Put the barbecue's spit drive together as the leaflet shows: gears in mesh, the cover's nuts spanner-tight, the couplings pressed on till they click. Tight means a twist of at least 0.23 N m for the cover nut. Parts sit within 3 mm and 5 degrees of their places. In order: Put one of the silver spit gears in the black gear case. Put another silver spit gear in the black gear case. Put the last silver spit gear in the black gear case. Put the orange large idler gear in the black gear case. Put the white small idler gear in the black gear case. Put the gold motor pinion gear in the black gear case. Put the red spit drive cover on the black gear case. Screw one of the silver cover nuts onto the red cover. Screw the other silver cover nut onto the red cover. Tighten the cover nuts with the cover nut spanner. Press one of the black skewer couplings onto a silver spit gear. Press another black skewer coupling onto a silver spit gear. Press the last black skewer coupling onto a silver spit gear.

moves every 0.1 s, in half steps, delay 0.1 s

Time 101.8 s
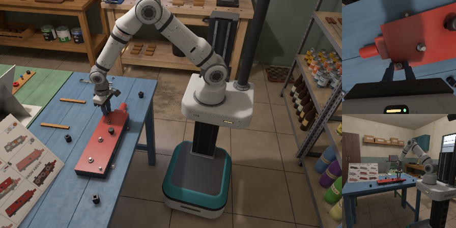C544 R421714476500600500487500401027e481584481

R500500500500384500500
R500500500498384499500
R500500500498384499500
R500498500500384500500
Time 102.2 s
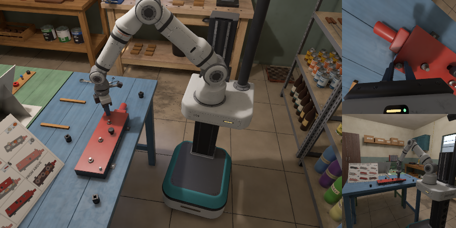C544 R421714476500600500562500422027e481584481

R500500500500384500500
R500500500500384500500
R500500500500384500500
R500498500500384500500
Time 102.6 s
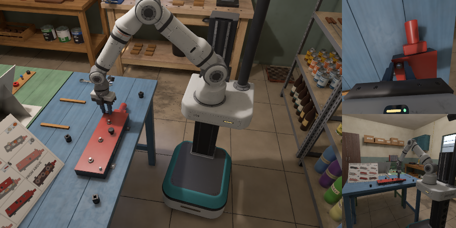C544 R421714476500600500600500491027e481584481

R500500500498384499500
R500500500498384499500
R499500502499386502500
R500498500499418502500
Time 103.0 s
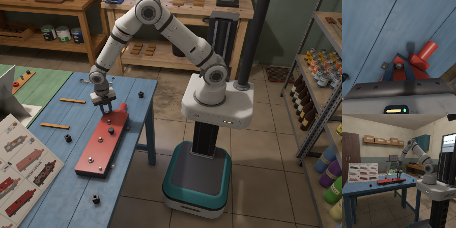C544 R421714476500600500576500565027e481584481

R500500500500462500500
hold
hold
hold
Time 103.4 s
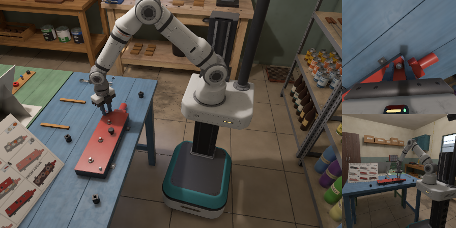C544 R421714476500600500564500577027e481584481

R500498500500500500481
hold
hold
hold
R500500500
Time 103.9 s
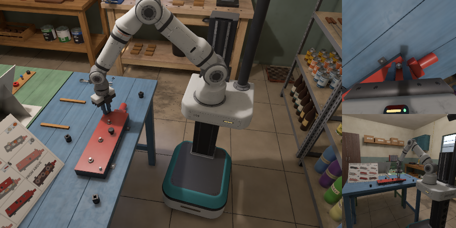C544 R421714476500600500564499577016e481584481

hold
R500500500500518500500
R500500500500558500500
R500500500500596500500
R500500500500614500500
